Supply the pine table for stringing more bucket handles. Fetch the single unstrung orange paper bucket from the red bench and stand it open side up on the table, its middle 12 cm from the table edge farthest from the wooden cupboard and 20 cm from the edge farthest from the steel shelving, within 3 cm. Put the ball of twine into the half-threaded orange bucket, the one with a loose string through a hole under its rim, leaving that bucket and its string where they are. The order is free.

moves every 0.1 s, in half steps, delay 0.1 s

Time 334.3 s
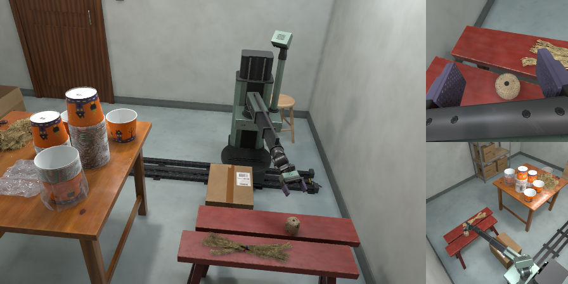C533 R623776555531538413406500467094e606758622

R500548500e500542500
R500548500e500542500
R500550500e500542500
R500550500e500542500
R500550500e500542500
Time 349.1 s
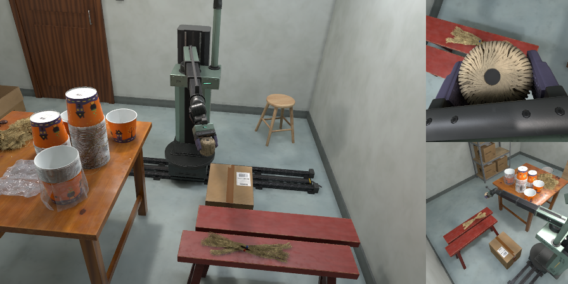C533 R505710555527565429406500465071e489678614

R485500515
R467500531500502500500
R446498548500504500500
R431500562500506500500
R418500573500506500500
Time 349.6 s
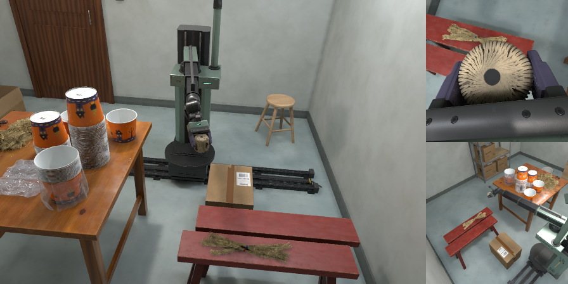C533 R497710561526565429406500466071e483678621

R408500575500508500500
R403500576500508500500
R402500575500510500500
R399500571500510500500
R398500569500510500500
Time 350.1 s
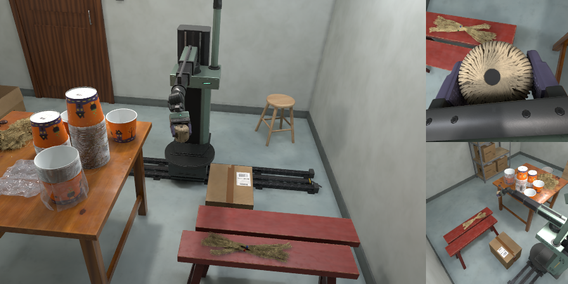C533 R469710584520565426403500474071e463678643

R396500568500512500500
R395500565500514500500
R392500562502514501500
R390500561502514501500
R389500558500514500500
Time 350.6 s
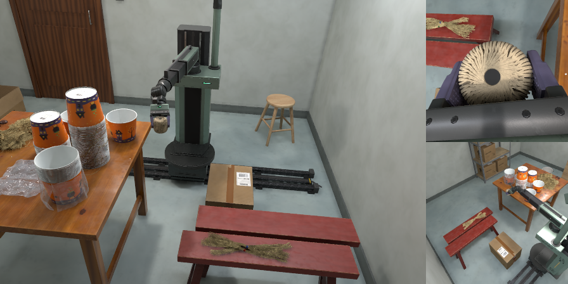C533 R440710602511565425401500486071e442678662

R388500556500514500500
R387500553499516502500
R385500552499516502500
R383500551500516500500
R384500550498516499500
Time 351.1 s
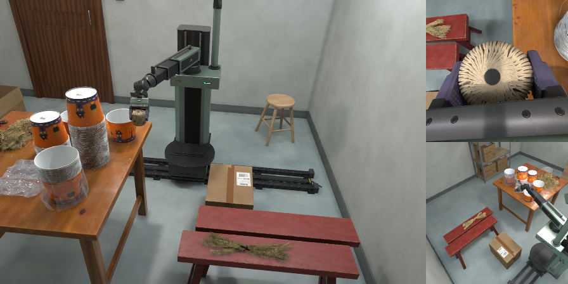C533 R412710616502564424400500498071e420678677

R385500548497516501500
R383500547499516502500
R380500544500516500500
R381498542500516500500
R381498542499514502500
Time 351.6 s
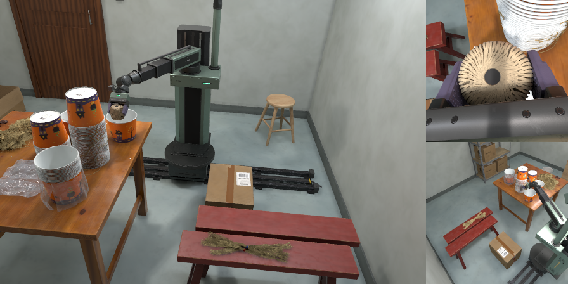C533 R376709631490563423401501514071e398678688

R379498541499514502500
R378498538499514502500
R379498536499514502500
R378498534499514502500
R379498532500512500500
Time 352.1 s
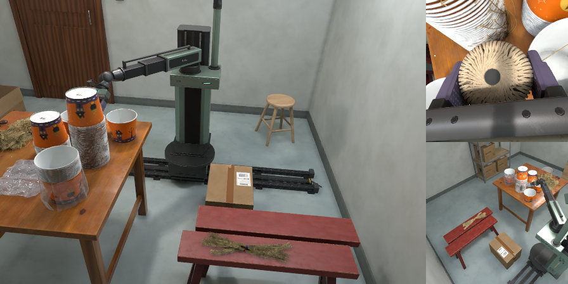C533 R346709641480563424403500525071e373678696

R389498528500510500500
R402498525499510502500
R422498518499508502500
R445498511
R472498505500502500500
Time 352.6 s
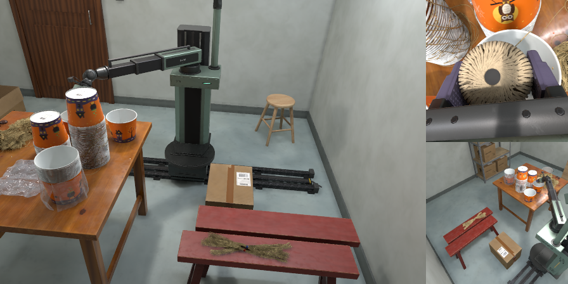C533 R316709648473562426406500534071e350678700

hold
hold
R502508496506494501500
R503518493515488500500
R504524491522482501500
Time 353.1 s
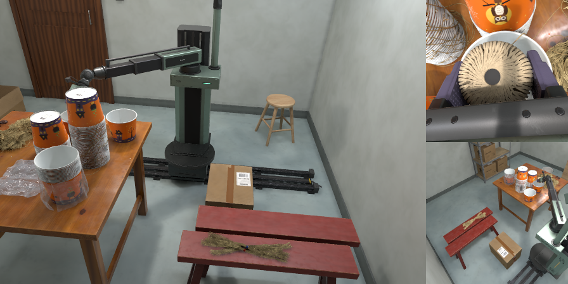C533 R314710648475564428405499532071e347678700

R503528493524480500500
R502528495525480498500
R503528497527478499500
R503526499527478499500
R500524500525478498500
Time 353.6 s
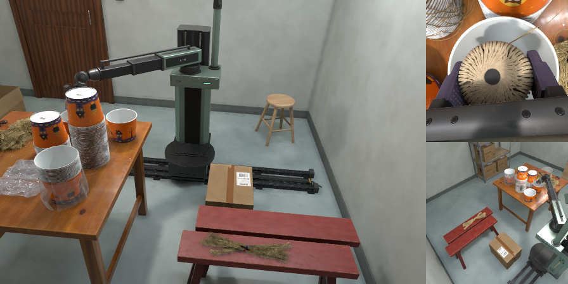C533 R315717647488580441401494511071e341678692

R499524502525478498500
R500524504526480496500
R500520504526480496500
R499516506526480496500
R497514507523482497500
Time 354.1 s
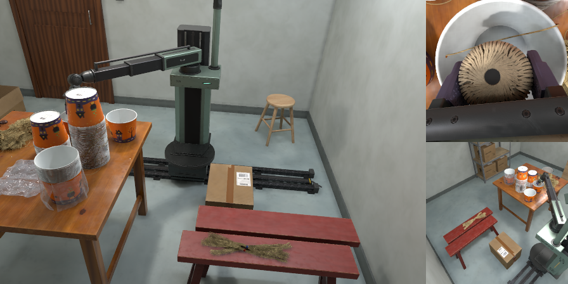C533 R315723647499591458400496492071e335678684

R498510505517486496500
R499504502510492498500
hold
R500500500
hold
R500502500
R500510500e500510500
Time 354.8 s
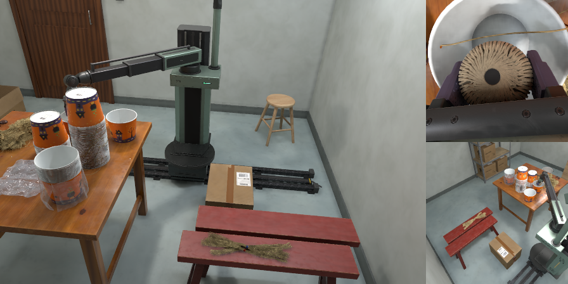C533 R315725649505596471402500481071e331678679

R500522500e500524500
R500536500e500534500
R500550500e499542497
R500556500e500544496
R500554500e499542497
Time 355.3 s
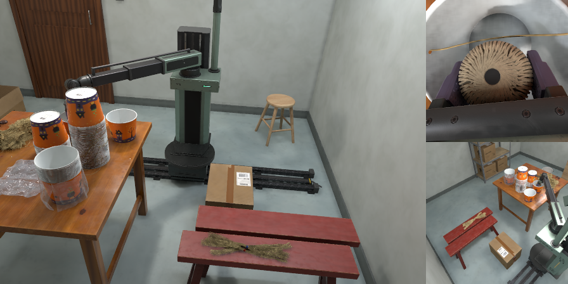C533 R315731649505596471402499481071e331685679

R502554501e499542497
R501552503e500542500
R500554500498500499500e498542499
R498552499e498542499
R500544500e498542504
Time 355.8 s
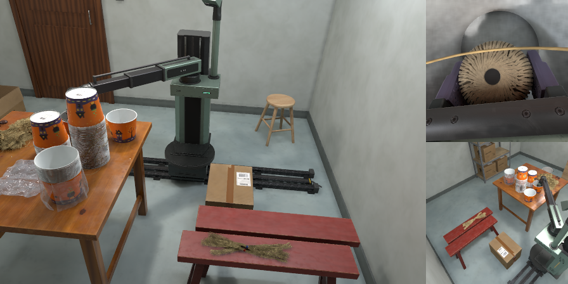C533 R315745649505596472402500481071e332698678

R499528502e500530504
R500508500
hold
hold
hold
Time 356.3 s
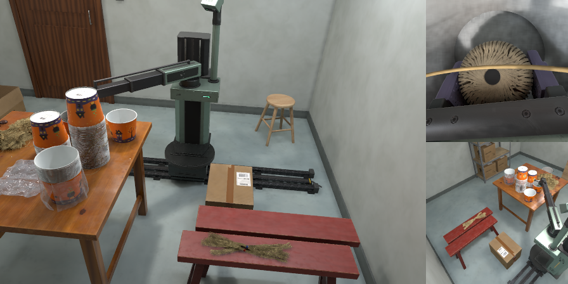C533 R315751649505596471402500481071e331704679

R500500500500500500514
hold
hold
hold
hold
hold
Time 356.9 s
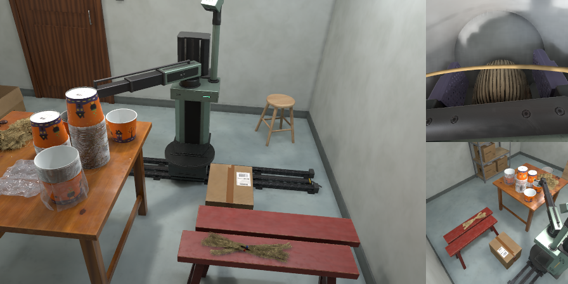C533 R315751649505596471402500481085e331704679

hold
R500494500
R500482500e500482500
R500466500e500468500
R500454500e499458502
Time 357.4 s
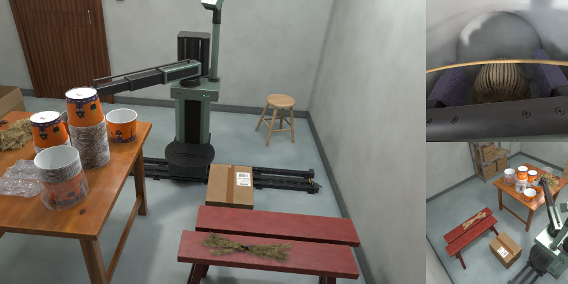C533 R315748649505596471402500481085e331702679

R500444500e500456504
R500444500e499458506
R500446500e499458502
R500446500e499458502
R500446500e499458502
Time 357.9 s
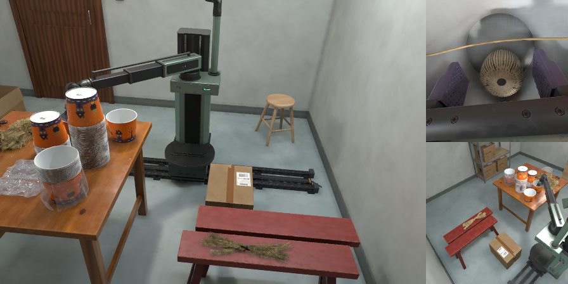C533 R315735649506595470402500481085e331690679

R500448500e500458500
R500458500e502458496
R500474500e502472496
hold
hold
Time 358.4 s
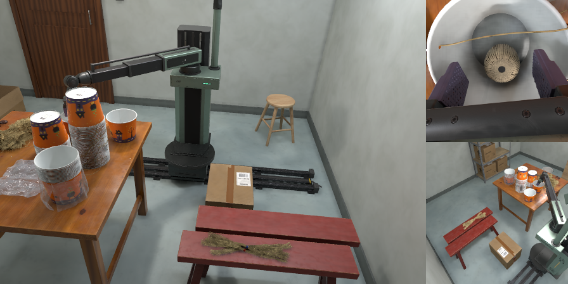C533 R315726649505596471402500481085e331679679

hold
hold
R503496499490502498500
R503488497479506497500
R503482497473508497500
R503478497471510496500
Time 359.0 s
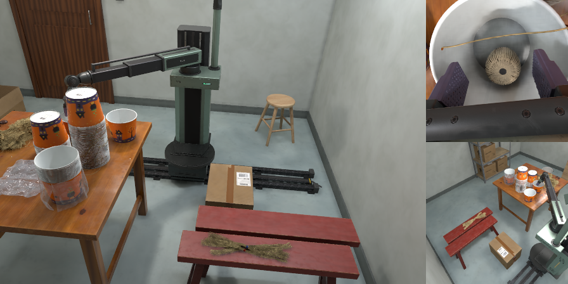C533 R315725648506594466402500482085e332679682

R502474501469512497500
R500472504469514497500
R500470509470516498500
R500470511471520501500
R502472516475524502500
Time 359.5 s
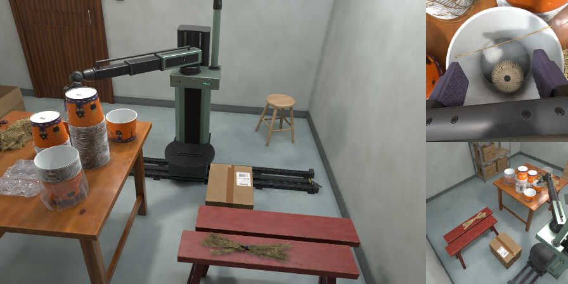C533 R316718649502579439400499495085e335679694

R506474522478526501500
R509476528479528502500
R510476531481528505500
R514476532483528504500
R514478532483530504500
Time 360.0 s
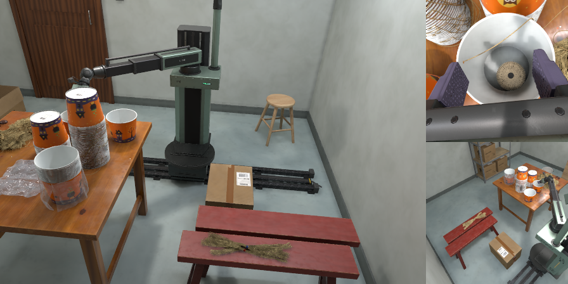C533 R317711655483564425402499521085e346679707

R513480530485526504500
R511482525488520503500
R504490515493510501500
hold
hold
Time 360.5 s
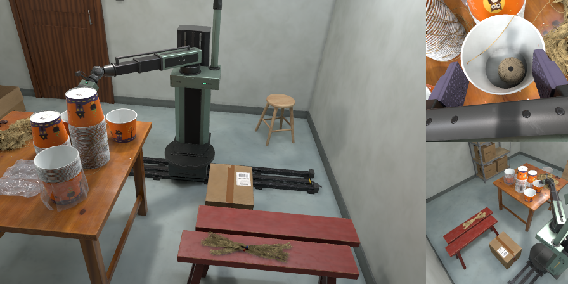C533 R320706663466555423409500540085e357679715

hold
hold
hold
hold
hold
